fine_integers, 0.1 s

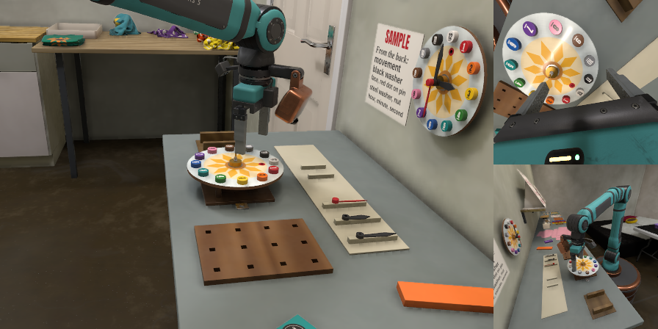R 576 271 96, 1 2 -100, 67 74 2, 110. Base. Camera 288 -531 414, 30 86 -41, 95 -31 5
57553,27121,9645,11268,29297,386,10976,0,0,0

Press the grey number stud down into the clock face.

54839,26523,8060,9858,29689,568,10976,-7,3,-1
